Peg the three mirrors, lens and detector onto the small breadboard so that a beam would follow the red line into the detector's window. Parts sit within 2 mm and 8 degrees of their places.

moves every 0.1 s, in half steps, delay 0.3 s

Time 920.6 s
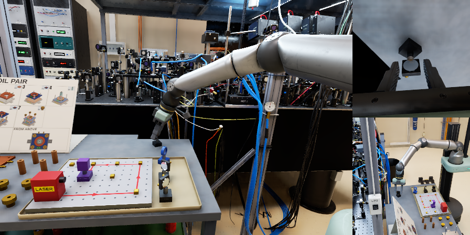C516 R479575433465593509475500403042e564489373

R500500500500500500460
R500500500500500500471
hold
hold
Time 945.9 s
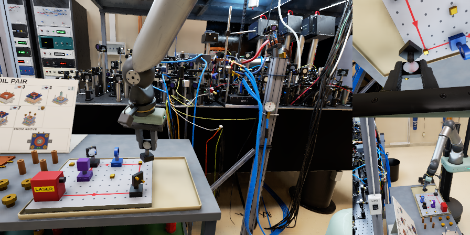C516 R480561377507596528403500523029e526438325

R484520529501536499500
R491524519501526501500
R496522507501514501500
R499512501500506500500
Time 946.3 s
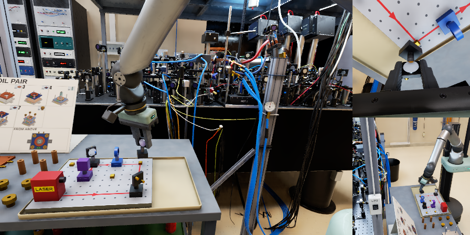C516 R476563385515596525414500551029e520446329

R500504500
R500500500
hold
hold
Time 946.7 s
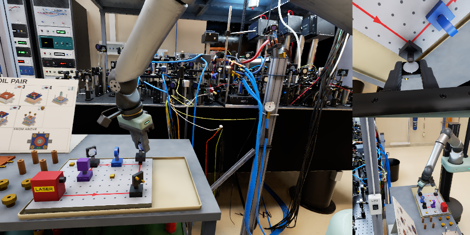C516 R474568387518596523422500562029e516452331

R499504499499502501500
R499508499
R500510500
R500510500
R500510500
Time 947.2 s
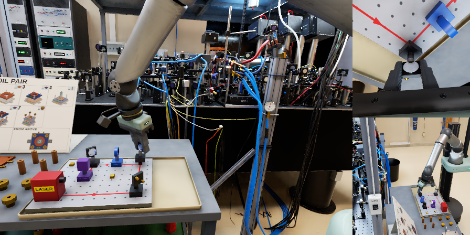C516 R474568387518596522422500563029e516452331

R500510500
R500510500
R500510500
R500506500
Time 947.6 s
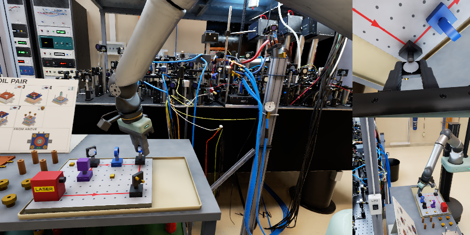C516 R474571387518596522422500563029e515453332

hold
hold
R500504500500500500515
R500502500
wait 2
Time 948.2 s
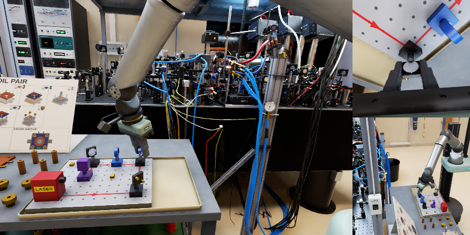C516 R474572387518596522422500563029e515454332

hold
hold
R497478497
R496450493499500501540
R498424484502500510540
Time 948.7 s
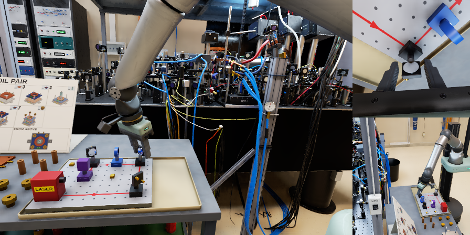C516 R474572387518596522422500563044e515454332

R504408479503498520540
R517412467505496527529
R528430461504496528500e581418461
R527452465502498521500e566442471
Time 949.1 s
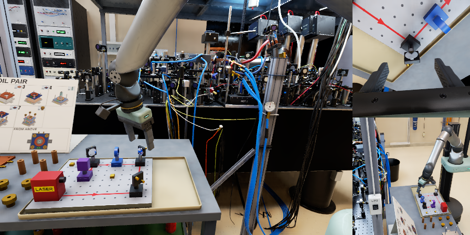C516 R474560385513596523422495562090e518447329

R521474478502498513500
R507492490
R503498497499500501500
hold
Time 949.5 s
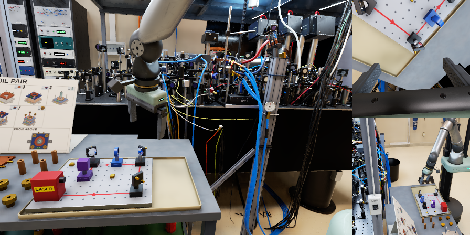C516 R479546377495596527423479560110e534430320

hold
hold
hold
hold
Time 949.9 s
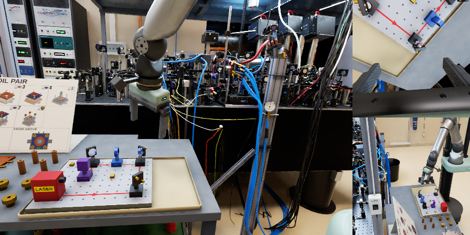C516 R479545377493596526423478560110e536428319

hold
hold
hold
hold
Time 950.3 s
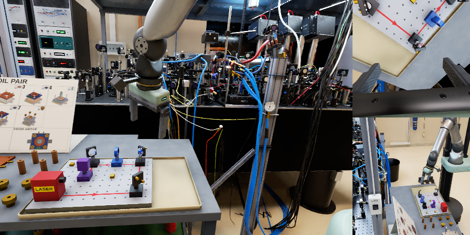C516 R479545377493596526423478560110e536428319

hold
hold
hold
hold
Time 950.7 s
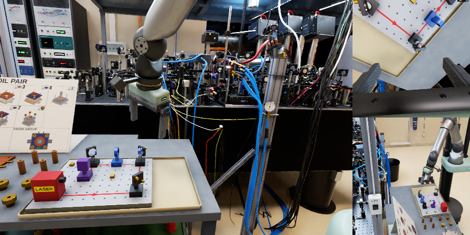C516 R479545377493596526423478560110e536428319

done
